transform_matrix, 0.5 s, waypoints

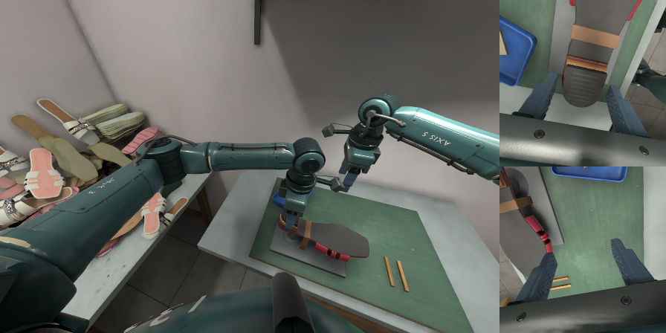R 517 -197 210, 1 0 -100, 98 -18 1, 68. L 414 -53 140, 0 -1 -100, -98 18 0, 62. Base. Camera 113 15 553, 76 14 -64, 18 -98 0
right matrix: 0.180 0.984 0.009 0.517 0.984 -0.180 0.000 -0.197 0.002 0.009 -1.000 0.210; gripper: 0.068
left matrix: -0.180 -0.984 -0.001 0.414 -0.984 0.180 -0.007 -0.053 0.007 0.000 -1.000 0.140; gripper: 0.062
base: 0.000 0.000 0.000

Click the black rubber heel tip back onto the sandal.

right matrix: 0.180 0.984 0.010 0.517 0.984 -0.180 0.002 -0.197 0.003 0.009 -1.000 0.210
left matrix: -0.180 -0.984 -0.011 0.405 -0.984 0.180 0.000 -0.040 0.002 0.011 -1.000 0.208; gripper: 0.070
